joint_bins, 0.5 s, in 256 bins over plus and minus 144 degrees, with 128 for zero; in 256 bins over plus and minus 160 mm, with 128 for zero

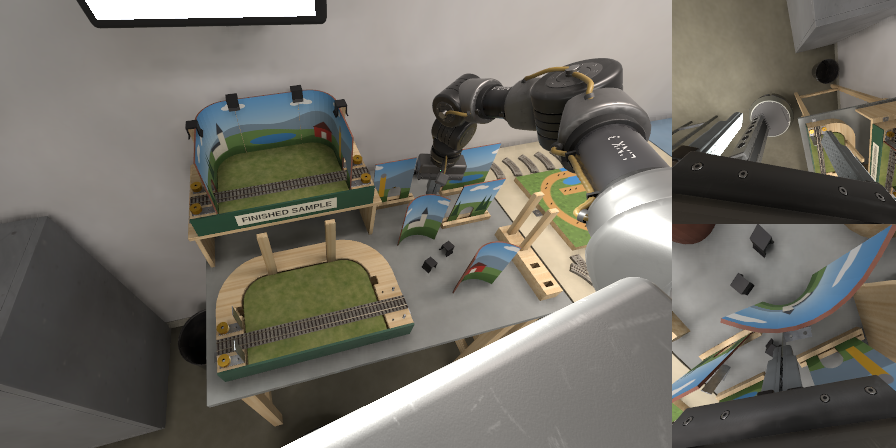R joints 83 43 -117 55 -60 13 132, 578 -507 123, 1 1 -100, 42 91 1, 1. L joints 164 59 -135 135 -84 39 -150, 331 400 498, 0 -1 -100, 82 -57 0, 110. Torso joints 929. Base. Head -23 52. Camera 119 -30 767, 57 -24 -79, -39 -92 0

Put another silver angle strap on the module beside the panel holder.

131 130 129 131 125 127 128 0 128 128 128 128 128 128 128 255 128 128 128 128 128 128
